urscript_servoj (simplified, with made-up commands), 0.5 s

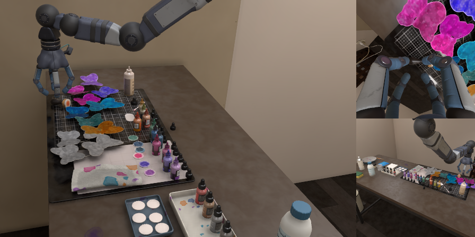R joints -9 43 65 1 -107 -116, 513 80 962, 0 0 -100, -56 83 0, 43, tips 0 -30 146, 30 0 146, 0 29 146, -30 0 146. Torso joints 626. Base. Camera -57 1126 1489, 12 -87 -47, -98 -17 7
servoj([-0.1540, 0.7435, 1.1272, 0.0115, -1.8723, -2.0272])
rq_move(182)
set_thumb([0.000, -0.030, 0.146])
set_index([0.030, 0.000, 0.146])
set_middle([0.000, 0.029, 0.146])
set_ring([-0.030, 0.000, 0.146])
set_torso([0.626])
set_base([0.000, 0.000, 0.0000])

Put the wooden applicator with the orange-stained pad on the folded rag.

servoj([-0.1567, 0.7321, 1.0375, 0.0159, -1.7708, -2.0205])
rq_move(181)
set_index([0.030, 0.000, 0.147])
set_middle([0.000, 0.030, 0.146])
set_base([0.000, 0.000, -0.0001])
